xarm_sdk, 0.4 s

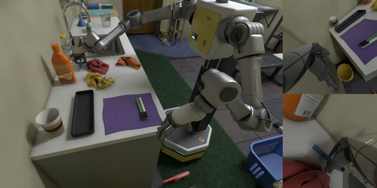R 881 -318 933, 8 -21 -97, 100 -2 9, 3, tips 17 36 122, 19 63 124, 7 48 70, -11 45 62. L 499 480 1032, 0 0 -100, -100 2 0, 104, tips 9 10 133, 25 -112 135, 6 -113 135, -11 -113 131. Base. Camera 727 755 1505, -23 -72 -66, -96 28 3
right.set_servo_cartesian([880.8, -318.5, 932.5, 174.7, 11.9, 87.8])
right.set_gripper_position(24)
right.move_thumb(17.3, 36.2, 122.3)
right.move_index(18.7, 63.0, 123.6)
right.move_middle(7.3, 47.8, 70.0)
right.move_ring(-10.6, 45.5, 62.2)
left.set_servo_cartesian([499.1, 479.9, 1032.2, -180.0, -0.1, -91.1])
left.set_gripper_position(850)
left.move_thumb(8.8, 10.0, 133.1)
left.move_index(24.9, -112.4, 134.9)
left.move_middle(6.5, -112.6, 135.3)
left.move_ring(-11.4, -113.3, 131.3)
base.move(0.0, 0.0, 0.0)

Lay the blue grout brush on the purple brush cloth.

right.set_servo_cartesian([881.1, -318.0, 948.7, 174.9, 11.9, 87.5])
right.set_gripper_position(0)
right.move_thumb(17.3, 39.3, 121.3)
right.move_index(18.8, 60.3, 122.9)
right.move_middle(7.3, 47.8, 72.6)
right.move_ring(-10.5, 44.8, 64.6)
left.set_servo_cartesian([498.9, 479.9, 1032.2, -179.9, -0.1, -91.1])
